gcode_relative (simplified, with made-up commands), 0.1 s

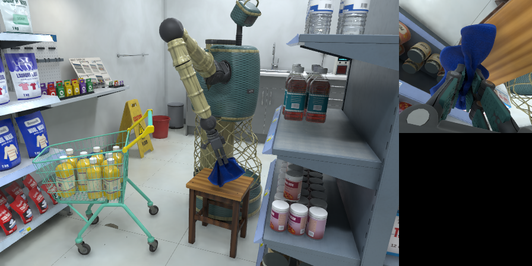R 452 -398 605, 17 34 -93, -90 44 0, 13. Base. Camera 1576 -1280 1195, -80 52 -29, 54 84 2

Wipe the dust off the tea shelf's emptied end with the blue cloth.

G91 G1 X9.9 Y-14.3 Z4.5 A3.6 B-2.0 C-1.5 S7.1
